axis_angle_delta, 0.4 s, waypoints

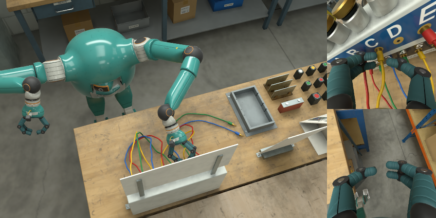R 396 -369 1099, 49 -30 -82, -27 -95 18, 18, tips 0 -18 129, 12 17 131, -12 17 130. L 718 231 1065, 80 12 -59, -23 -84 -48, 19, tips 0 18 129, 12 -17 131, -12 -19 131. Base. Camera 1156 -19 2390, -47 16 -87, 31 95 0

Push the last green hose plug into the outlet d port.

right position: 0.0 0.0 0.0; gripper: 1.9; thumb: 0.0 0.0 0.0; index: 0.0 0.0 0.0; middle: 0.0 0.0 0.0
left position: -4.5 2.3 2.6; rotation: -0.27 -0.18 0.95 5.2; gripper: 1.8; thumb: 0.0 0.0 0.0; index: 0.0 0.0 0.0; middle: 0.0 0.1 -0.1
base: 0.0 0.0 0.0
